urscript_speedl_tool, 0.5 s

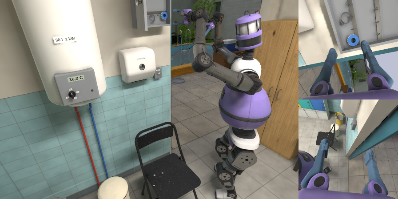R 444 169 1547, -74 63 -26, -29 5 96, 100. L 185 17 1319, -70 0 72, 0 -100 0, 68. Camera 1622, -3 45 89, 100 6 0

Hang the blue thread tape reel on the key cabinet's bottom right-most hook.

halt
